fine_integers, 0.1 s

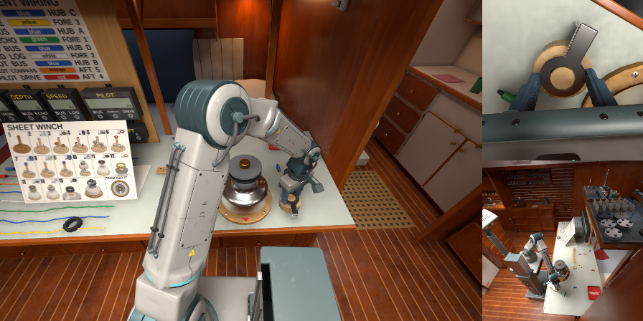R -248 -390 48, 0 -1 -100, 83 56 0, 59. Base. Head -89 43. Camera -75 67 653, 2 -73 -68, -100 -2 0
-24797,-39003,4831,14759,27666,-116,5864,0,0,0,-15499,7516

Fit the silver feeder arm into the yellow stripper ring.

-24805,-39014,6019,14781,27653,-104,4863,10,-1,2,-15497,7516
